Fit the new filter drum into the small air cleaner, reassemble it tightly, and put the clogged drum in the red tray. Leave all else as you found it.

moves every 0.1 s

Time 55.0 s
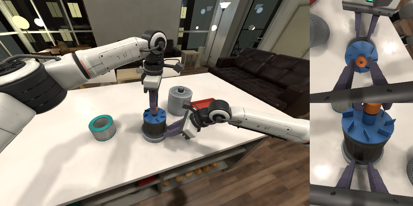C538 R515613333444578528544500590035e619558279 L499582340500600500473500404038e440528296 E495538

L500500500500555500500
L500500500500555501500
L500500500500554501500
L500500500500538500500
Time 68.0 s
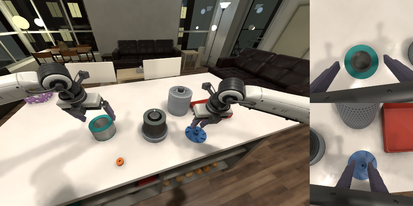C538 R552604336497595530600500509036e620545280 L433595338498594533600500507128e378534266 E495538

R475461502501491500500
R470460502501491500500
R465461502501491500500
R462463502501490501500e475482521
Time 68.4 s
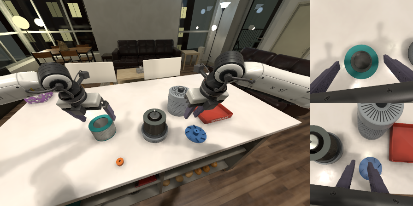C538 R539586337493595531597500523036e612539289 L433595338498594533600500507128e378534266 E495538

R460469502501490501500e473482520
R457476502501491500500e468484521
R453484502501491500500
R451492502501490501500
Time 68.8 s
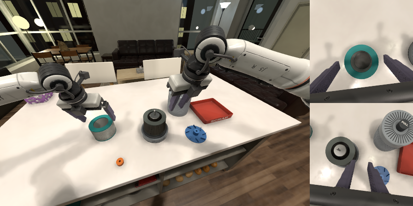C538 R520575338488594531593500537036e598533298 L433595338498594533600500507128e379534266 E495538

R454497503502491501500
R461500503502493501500
R471502502501495501500
R482503501500497501500
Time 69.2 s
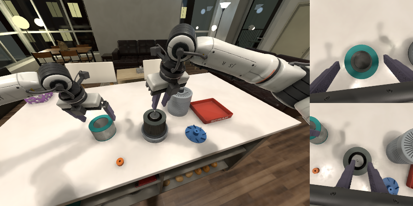C538 R503575339484594531588500547036e585532303 L433595338498594533600500507128e379534266 E495538

R491503500500498501500
hold
hold
hold
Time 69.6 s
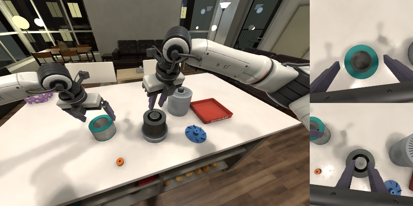C538 R500576339483594531588500548036e583532304 L433595338498594533600500507128e378534266 E495538

R500501500500500500540 L499505501
R500502501500500500540 L499511502
R499504501500500500540 L499519502
R499506502501500500540 L500525503
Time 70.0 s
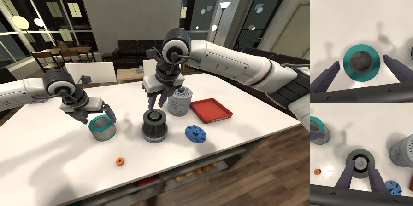C538 R500577339483594531588500548049e583533304 L433601339498594533600500507128e378536266 E495538

R499509502501500500540 L499526503
R499510503500500500540 L499523502
R499510502500500500540 L500516501
R498510502500500500540 L500509501
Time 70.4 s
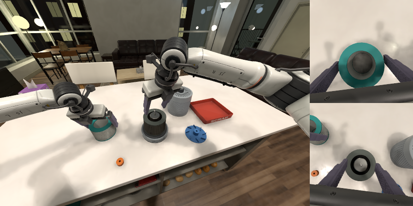C538 R500581340483593531588500548091e583535304 L433610339498594533600500507128e379540267 E495538

R499510502500500500540
R499510503500500500526
R498512502
R498516502
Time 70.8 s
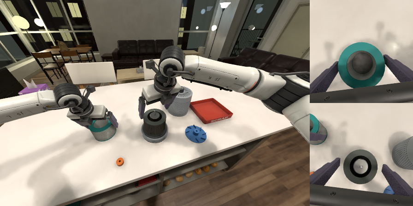C538 R499586341483593531588500548128e583537305 L432610339498594533600500507128e379541267 E495538

R499522502
R500526501
R500526501
R500524500
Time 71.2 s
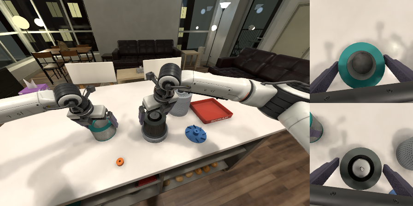C538 R499597342483593531588500548128e583542305 L432610339498594533600500507128e379541267 E495538

R500516500
R500508500
R500503500
hold
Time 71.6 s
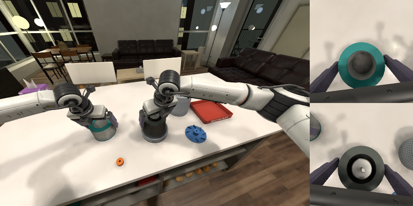C538 R499601342483593531588500548128e583545304 L432610340498594533600500507128e379541267 E495538

hold
hold
R500500500500500500497 L500500500500501500497
hold
hold
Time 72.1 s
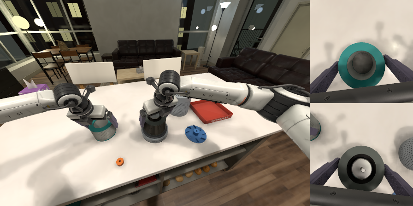C538 R499601342483593531588500548125e584545304 L432610340498594533600500506127e379541267 E495538

R500500500500500500497
L500500500500499500497
R500500500500500500497
L500500500500500500497
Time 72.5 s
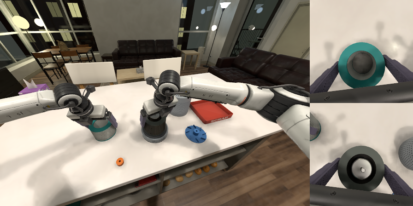C538 R499601342483593531588500548119e584545304 L432610340498594533600500507119e379541267 E495538

R500500500500500500497
L500500500500500500497
R500500500500500500497
L500500500500500500497
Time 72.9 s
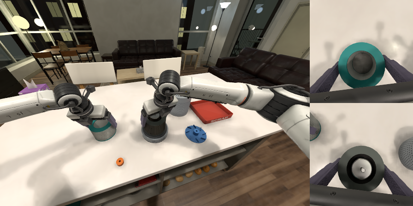C538 R499601342483593531588500548113e584545304 L432610340498594533600500506113e379541267 E495538

R500500500500500500497
L500500500500500500497
R500500500500500500497
L500500500500500500497
R500500500500500500497
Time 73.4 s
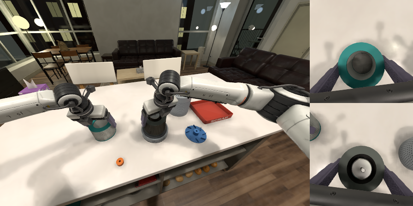C538 R499601342483593531588500548109e584545304 L432610339498594533600500506109e379541267 E495538

L500500500500500500497
hold
R500497500
R500491500
R500480500 L502498500
